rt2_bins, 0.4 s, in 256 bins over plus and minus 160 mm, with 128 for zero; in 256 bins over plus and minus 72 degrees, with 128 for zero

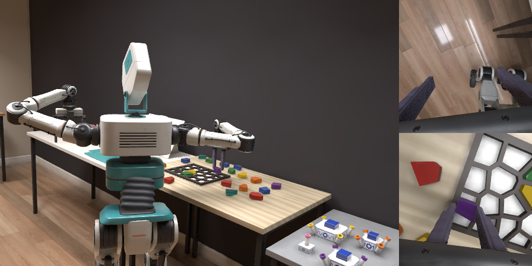R 233 -501 73, 0 -1 -100, 76 65 -1, 41. L 320 320 227, 0 0 -100, 24 -97 0, 128. Base. Camera -1645 178 656, 94 -28 -19, -27 -96 5

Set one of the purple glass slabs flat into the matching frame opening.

0 128 130 111 128 128 127 190 128 128 128 128 128 128 0 128 128 128
